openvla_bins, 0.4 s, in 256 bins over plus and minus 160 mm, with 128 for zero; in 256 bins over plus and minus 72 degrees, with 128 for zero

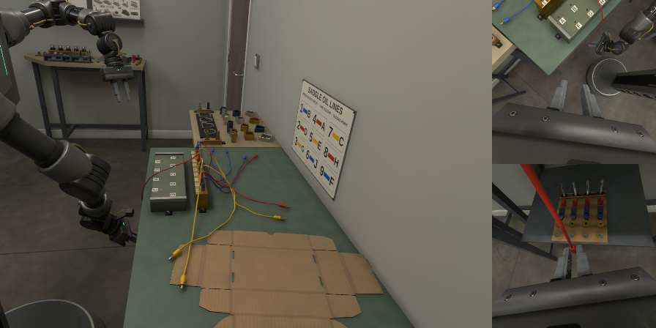R -395 291 1205, 57 54 62, 45 43 -79, 11. L -483 -259 1257, 20 97 15, -73 25 -64, 27. Base. Camera 1496, 9 -89 -44

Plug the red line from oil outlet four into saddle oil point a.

110 113 121 128 128 128 0 128 128 128 128 128 128 63 128 128 128
